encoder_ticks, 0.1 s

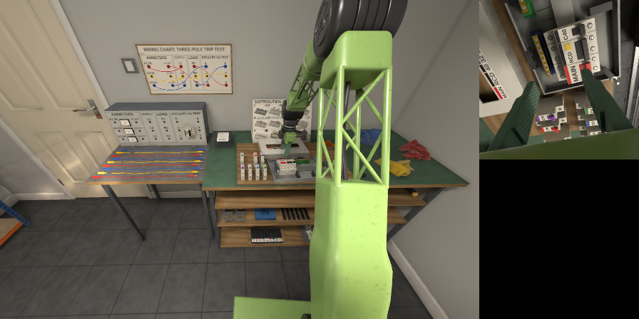R joints 0 34 106 0 41 82, 816 -3 132, 0 0 -100, -99 -14 0, 58. Torso joints 581. Base. Head 3 38. Camera 26 200 694, 78 4 -62, 6 -100 0
2050,2429,3249,2048,2513,2981,58,581,0,0,2048,2085,2485

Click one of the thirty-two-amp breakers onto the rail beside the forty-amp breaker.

2009,2441,3215,2047,2535,3034,58,581,0,0,2048,2084,2485
